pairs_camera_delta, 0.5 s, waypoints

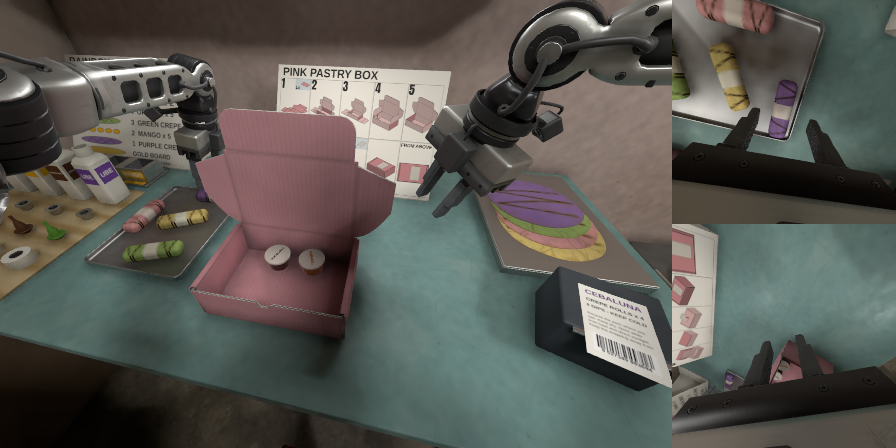R 149 -38 388, -22 57 79, 44 78 -44, 32. L -296 -116 599, -17 73 67, 16 -65 74, 65. Base. Camera 389, 0 -75 -66

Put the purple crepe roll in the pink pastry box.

R: position x=+0 y=+0 z=+0 | L: position x=+0 y=+22 z=+18 rotation rx=+0.3 ry=-0.1 rz=+0.2 grip=-3 | base forward=+0 left=+0 turn_left=+0.0
